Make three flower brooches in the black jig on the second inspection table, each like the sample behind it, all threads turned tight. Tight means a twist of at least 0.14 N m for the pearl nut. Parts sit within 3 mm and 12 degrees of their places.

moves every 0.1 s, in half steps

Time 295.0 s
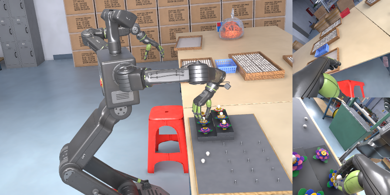C520 R553685660500600499410500457011t515533625i521560626m504558626r487559622l472561609e542613612 L498640810501600499402501480096t515512623i521394624m504394625r487393622l472396602e399597801

Rm500499500r500496500l500496500
Rt501506498i499496498m500500499r500495500l500496500
Rt501510496i499493497m500499498
hold
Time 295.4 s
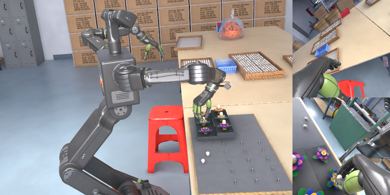C520 R553685660500600499410500457008t515535624i521559625m504558625r487554621l472556609e542613612 L498640810501600499402501480096t515512623i521394624m504394625r487393622l472396602e399597801

Rt501510497i500492498m500498499
R500498498500508500500t502512496i500491497m500497499
R499498496502546500500t502513496
R499498496502586498500t502514496i499490497m500495499l500499500
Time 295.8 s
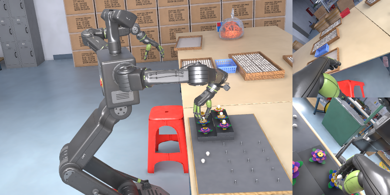C520 R553685660500600500402500479007t514536623i522558625m504558625r487554621l472556609e542614610 L498640810501600499402501480096t515512623i521394624m504394625r487393622l472396602e398597801

R499498494500604498500t503515495m501495498e478500435
R497498492500606500500t503517494i499488496m501494498
R497498494502606500500t504518493
R497500494502606500500t504516494
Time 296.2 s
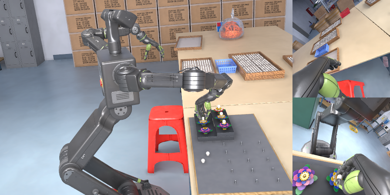C520 R553685659500600499417500556006t514537624i522558626m504558625r487554621l472555609e535614594 L498640810501600499402501480096t515512623i521394624m504394625r487393622l472396602e398597801

R497500494502608498500t503515495i498490496m500495498
R497498494500596498500t503514495e447484429
R497498496502534500500t503513496
R502500498502474500500t503510497i499493498m500497499
